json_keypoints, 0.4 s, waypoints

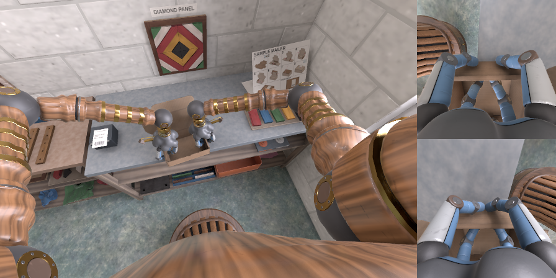R 580 -100 850, 1 -10 -99, -79 61 -7, 13, tips 0 -18 172, 13 -5 171, -3 14 170, -13 3 170. L 555 115 855, -2 14 -99, 63 77 10, 32, tips 0 42 178, 38 0 177, 1 -10 178, -10 2 177. Base. Camera 103 -16 1693, 49 -11 -86, -22 -97 0
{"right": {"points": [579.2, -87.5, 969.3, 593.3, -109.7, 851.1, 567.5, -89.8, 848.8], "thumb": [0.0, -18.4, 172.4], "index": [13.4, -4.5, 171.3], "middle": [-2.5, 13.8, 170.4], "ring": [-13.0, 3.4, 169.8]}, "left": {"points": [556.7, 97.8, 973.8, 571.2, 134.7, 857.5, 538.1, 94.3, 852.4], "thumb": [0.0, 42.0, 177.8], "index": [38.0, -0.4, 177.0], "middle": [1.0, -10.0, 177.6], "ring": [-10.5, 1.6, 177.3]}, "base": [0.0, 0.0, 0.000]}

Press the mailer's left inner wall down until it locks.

{"right": {"points": [579.6, -87.5, 966.7, 589.0, -106.6, 848.2, 573.2, -94.4, 846.6], "thumb": [1.0, -7.4, 165.4], "index": [0.3, 4.3, 163.0], "middle": [-0.5, -10.3, 152.2], "ring": [7.1, -0.7, 154.7]}, "left": {"points": [556.6, 97.3, 971.9, 577.5, 142.8, 857.0, 531.8, 87.2, 849.5], "thumb": [0.0, 34.0, 178.7], "index": [33.9, -0.1, 178.9], "middle": [-0.4, -39.3, 178.2], "ring": [-34.7, -0.4, 178.5]}, "base": [-0.2, -0.2, 0.000]}
